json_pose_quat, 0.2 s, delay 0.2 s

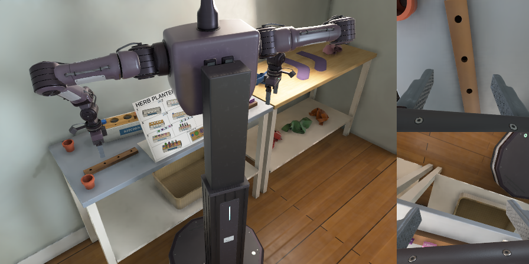R 277 -400 198, 0 0 -100, -70 72 0, 110. L 266 461 102, 0 0 -100, 99 12 0, 74. Base. Camera -915 315 985, 78 -21 -59, -29 -96 -4
{"right": {"position": [0.277, -0.400, 0.198], "rotation": [0.001, 0.376, -0.927, 0.000], "gripper": 0.110}, "left": {"position": [0.266, 0.461, 0.102], "rotation": [0.000, 0.664, 0.747, 0.001], "gripper": 0.074}, "base": [0.000, 0.000, 0.000]}

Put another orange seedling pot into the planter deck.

{"left": {"position": [0.177, 0.521, 0.093], "rotation": [0.000, 0.664, 0.747, 0.000]}}
